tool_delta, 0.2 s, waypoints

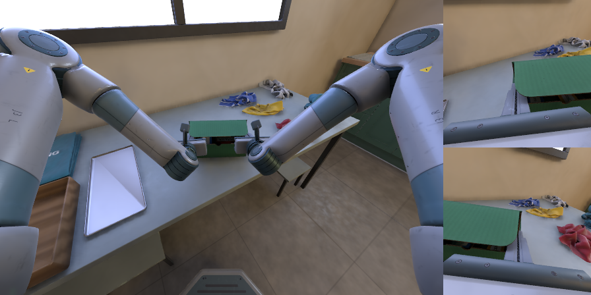R 102 400 514, -6 38 92, 100 2 6, 2. L -128 399 497, -8 37 92, 99 -3 10, 2. Base. Head 0 43. Camera 508, 0 68 73, 100 0 0

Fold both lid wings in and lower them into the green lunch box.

R500500500501499501514 L500500500500499500498 B500500500
